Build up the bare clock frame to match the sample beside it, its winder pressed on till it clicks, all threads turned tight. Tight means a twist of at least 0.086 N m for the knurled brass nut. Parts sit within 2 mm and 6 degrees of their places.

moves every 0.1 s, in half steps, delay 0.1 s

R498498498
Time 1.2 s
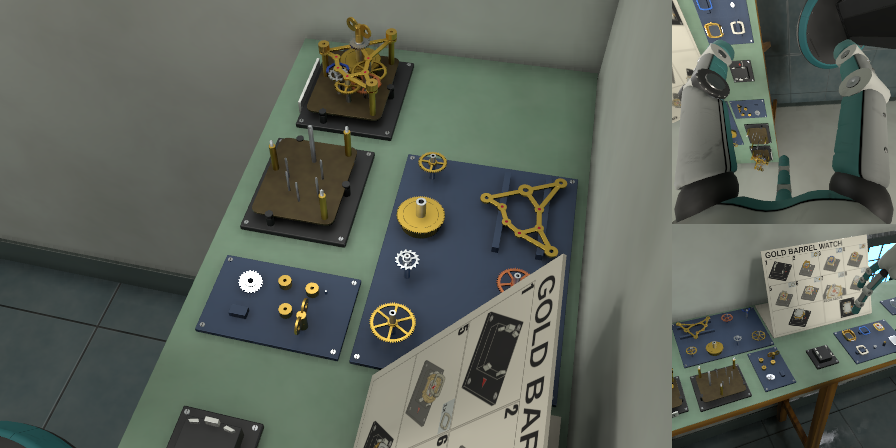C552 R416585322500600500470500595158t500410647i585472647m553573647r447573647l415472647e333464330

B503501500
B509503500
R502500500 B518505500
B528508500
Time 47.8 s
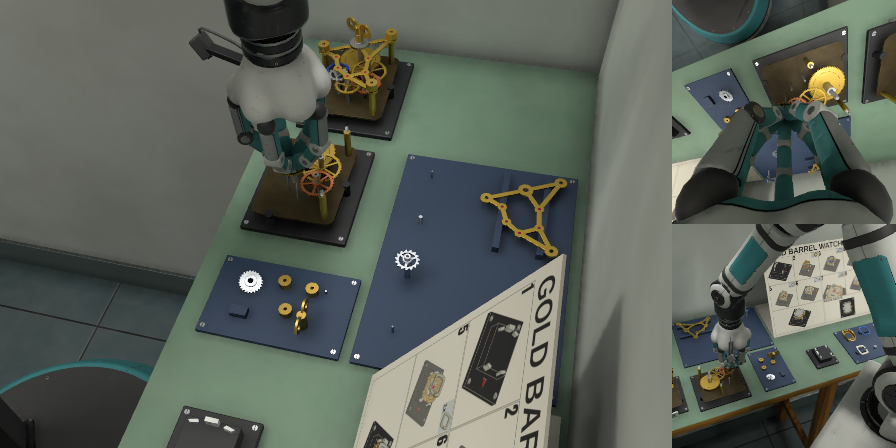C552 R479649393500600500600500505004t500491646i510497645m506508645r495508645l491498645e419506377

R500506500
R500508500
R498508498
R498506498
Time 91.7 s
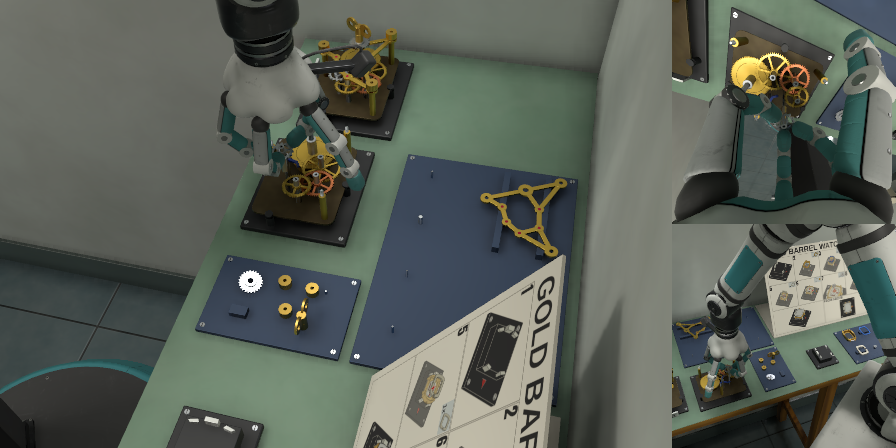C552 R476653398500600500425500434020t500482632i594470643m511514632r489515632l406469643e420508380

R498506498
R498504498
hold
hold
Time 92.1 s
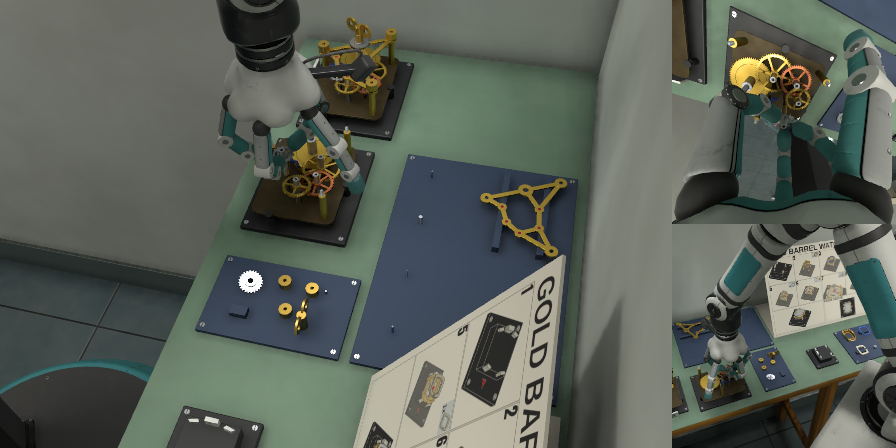C552 R476655398500600500425499434020t500482632i594470643m511514632r489515632l406469643e421509380

hold
R498506498
R498516498
R500524498
R500526498
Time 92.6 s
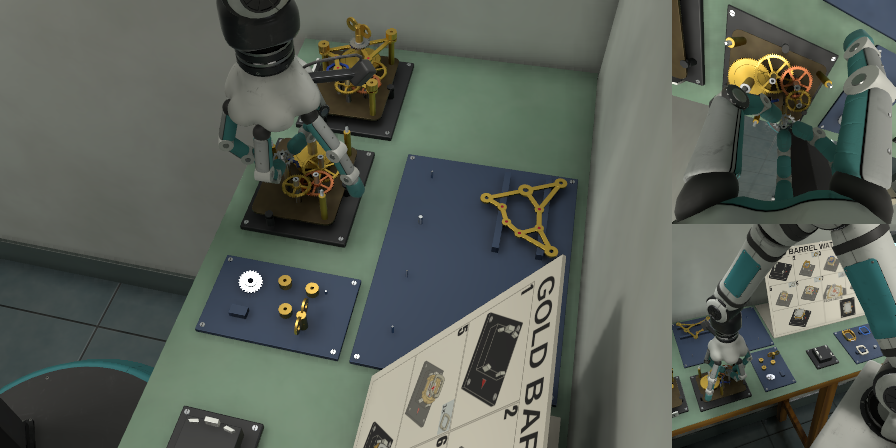C552 R476657398500600500425500434020t500482632i594470643m511514632r489515632l406469643e423510381

R498518498
R498510498m499499499r501498499
Rt500501500m499500500r500499500
Rt500499500m500501500r500501500
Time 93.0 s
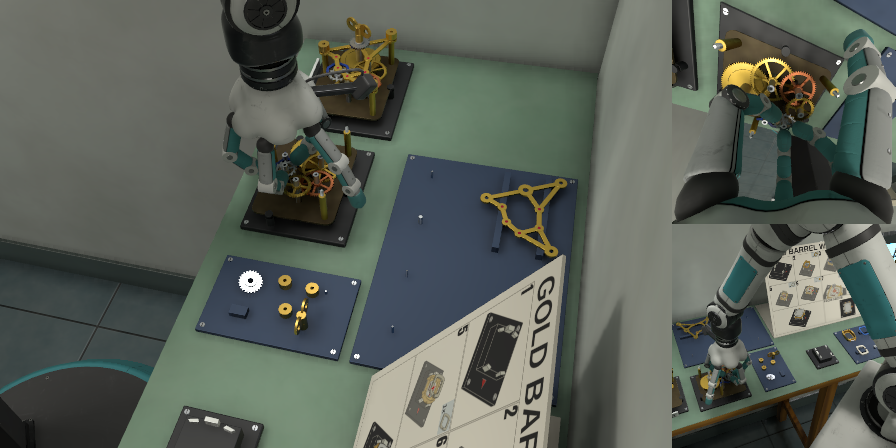C552 R476661398500600500425500434020t500482632i594470643m511514632r490515632l406469643e425512382

Rr499501500
Rt500498500m501501500
Rt500496500i508497495m503503500r497503500l492497495
Rt500495500i512496492m503504500r497504500l488496492
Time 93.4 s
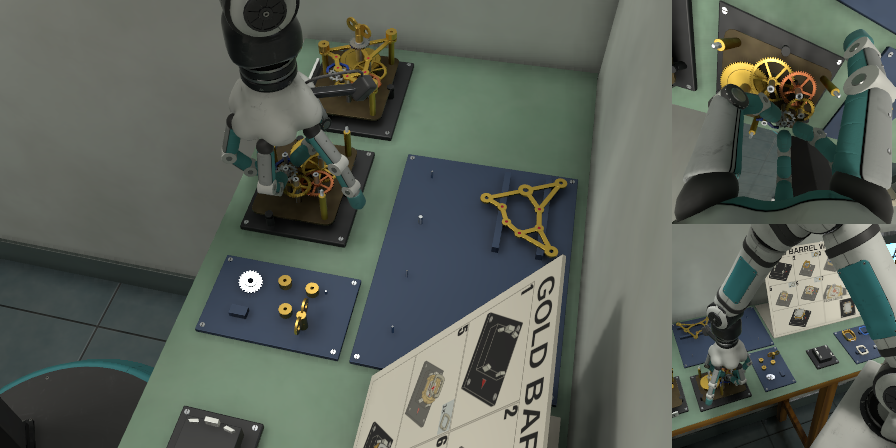C552 R476661398500600500425500434023t500480632i594469643m511515632r489515632l405469643e425512382

Ri514495490m503504500l486496490
Ri511497492l492497493
Ri508498494l494498494
Rl495498496
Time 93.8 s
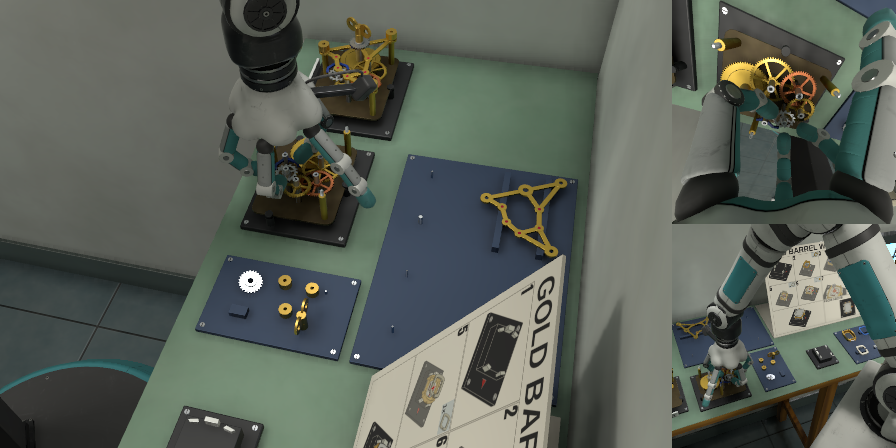C552 R476661398500600500425500434032t500476632i610464632m514519632r486519632l392465633e425512382

Ri502499498
Rr500501500
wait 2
R498494498
R498486498
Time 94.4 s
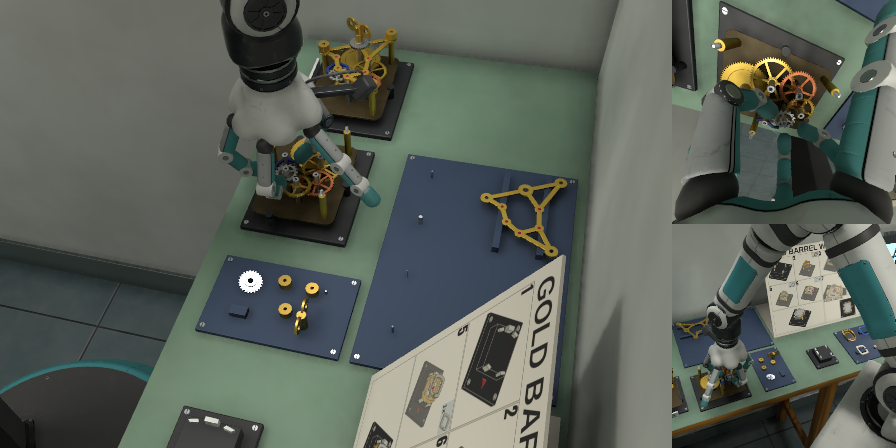C552 R476661398500600500425500434033t500476632i613463629m515520632r486520633l387463629e425512381

R498474498
R498466498
R500460498
R498460498
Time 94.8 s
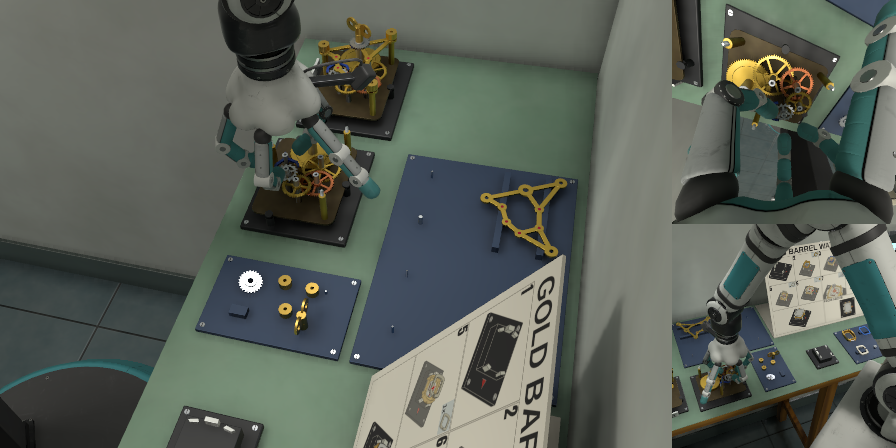C552 R476655398500600500425500434033t500476632i613463629m515520632r486520633l387463629e420508380

R498468498
R498478498
hold
hold
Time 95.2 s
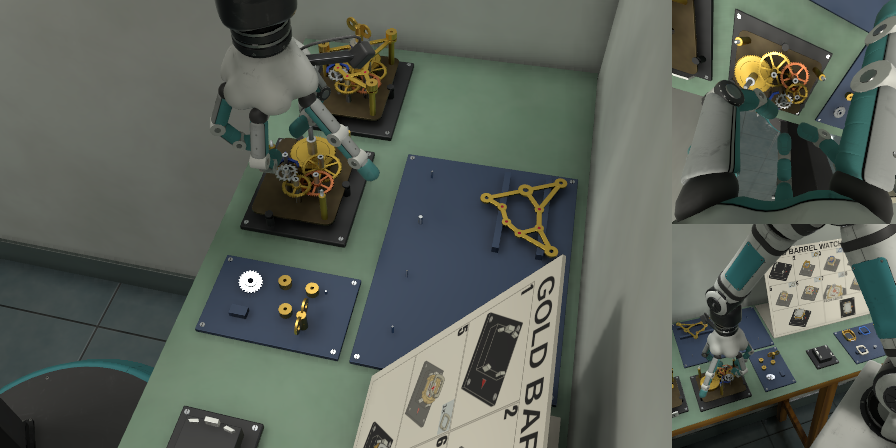C552 R476649398500600500425500434033t500476632i613463629m515520632r486520633l387463629e417506379

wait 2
Rt500499501m500500501
Rt500492507i497501503m504506507r495506506l503501503
Rt500477513i488504509m516522515r483522515l512504509
Rt500453515i479507514m528539515r471539515l521507514
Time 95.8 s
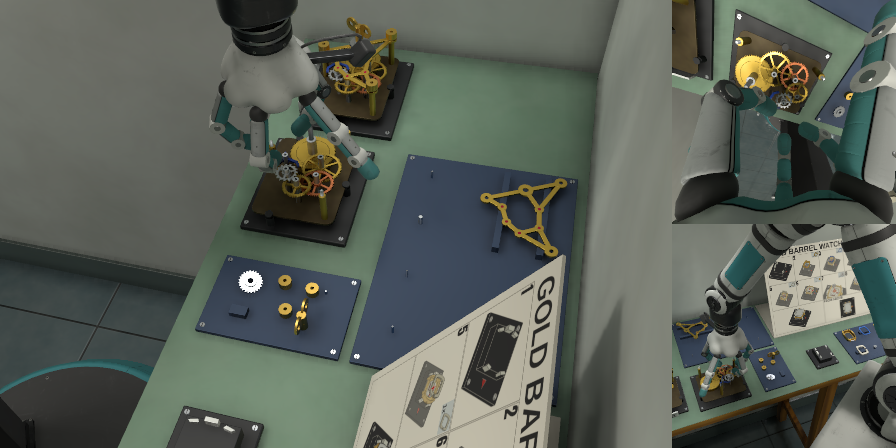C552 R476650398500600500425500434052t500466640i608465633m520527641r480527640l391465633e417506379

Rt500446507i478507513m529541507r471540508l523507514
Ri485505508m523532499r477532499l516505509
Rt500480497i492503504
hold
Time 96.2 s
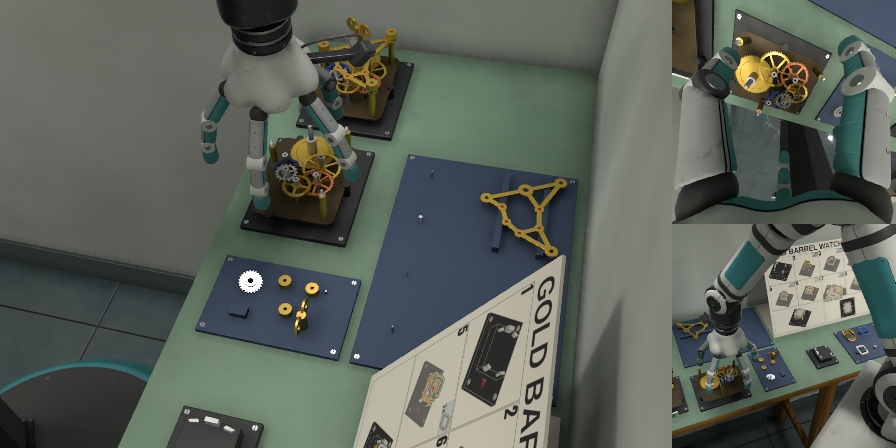C552 R476650398500600500425500434158t500412647i587472646m551570648r449570647l413472646e417506379

hold
R504496496500494498500t500501499i498500500l501501500
R512496495500484498500t500503500i498501500m500499500r501499500l502501500
R526496494500468500500i497501501m498497501r502497501l503501501
